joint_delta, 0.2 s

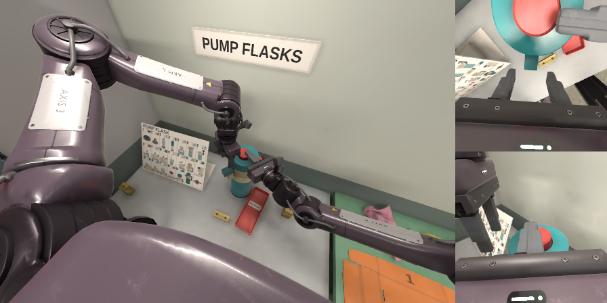R joints 65 34 -109 107 29 -18 -119, 504 108 375, 60 79 -12, 79 -61 0, 0. L joints 118 37 -127 109 -65 14 -59, 459 181 351, 0 0 -100, -61 -79 0, 50. Torso joints 881. Camera 126 31 846, 58 26 -77, 40 -92 0

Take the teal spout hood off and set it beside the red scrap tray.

R488468502455502512507500 L433506517485510443489500
